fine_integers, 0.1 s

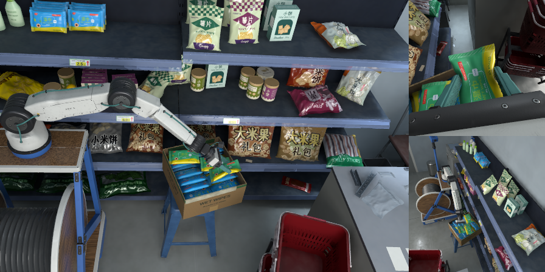R 229 -944 290, -13 -77 -62, -98 0 20, 66. Camera -932 -616 1656, 70 -12 -70, -7 -99 9
22852,-94396,28998,17166,-15595,6042,6599

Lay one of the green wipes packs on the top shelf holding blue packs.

23494,-93113,32328,17395,-15755,5833,6519
